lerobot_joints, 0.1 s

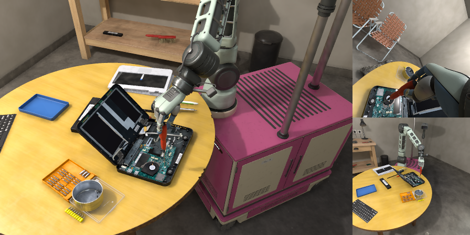R joints 9 2 57 119 -56 31 74, 683 285 945, 17 0 -99, 95 27 16, 3, tips 13 32 104, 16 61 108, 5 34 54, -8 32 49, -18 32 45. Camera 917 862 1523, -32 -68 -66, -91 42 0
{"j1.pos": 9.4, "j2.pos": 1.9, "j3.pos": 57.4, "j4.pos": 119.1, "j5.pos": -56.5, "j6.pos": 31.4, "j7.pos": 73.6, "grip.pos": 4, "thumb_x.pos": 13.3, "thumb_y.pos": 32.1, "thumb_z.pos": 104.1, "index_x.pos": 16.1, "index_y.pos": 61.3, "index_z.pos": 107.9, "middle_x.pos": 4.9, "middle_y.pos": 34.3, "middle_z.pos": 53.9, "ring_x.pos": -8.1, "ring_y.pos": 31.8, "ring_z.pos": 49.4, "little_x.pos": -17.6, "little_y.pos": 32.0, "little_z.pos": 45.4}

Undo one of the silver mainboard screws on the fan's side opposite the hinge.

{"j1.pos": 9.6, "j2.pos": 1.6, "j3.pos": 57.4, "j4.pos": 119.0, "j5.pos": -55.7, "j6.pos": 31.3, "j7.pos": 72.8, "grip.pos": 0, "thumb_x.pos": 14.8, "thumb_y.pos": 44.8, "thumb_z.pos": 99.5, "index_x.pos": 16.2, "index_y.pos": 47.7, "index_z.pos": 105.5, "middle_x.pos": 4.9, "middle_y.pos": 34.3, "middle_z.pos": 53.9, "ring_x.pos": -8.3, "ring_y.pos": 31.7, "ring_z.pos": 49.7, "little_x.pos": -17.1, "little_y.pos": 32.0, "little_z.pos": 45.4}
